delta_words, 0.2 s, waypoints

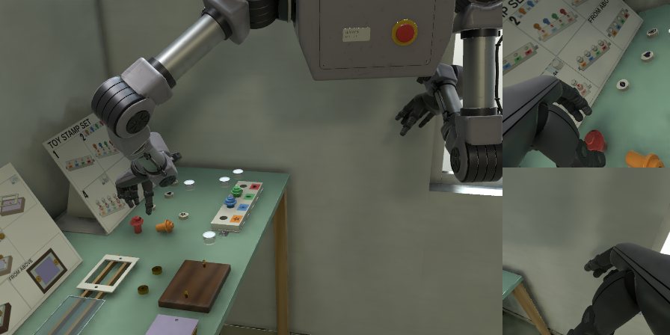R 403 527 1487, -57 81 10, 20 1 98, 96, tips 15 -12 123, 26 105 124, 5 106 125, -16 106 122, -40 102 103. L -330 681 1354, -1 100 1, 70 1 -71, 53, tips 15 -13 125, 24 -81 126, 5 -81 126, -11 -40 66, -27 -38 59. Base. Camera 759, -2 39 92, 100 4 0

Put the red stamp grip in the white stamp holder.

R right 1 tipaway 0 L left 12 down 11 near 4 tipaway 0 open 1t500500500i500500500m500500500r500500500l500500500 B500500500
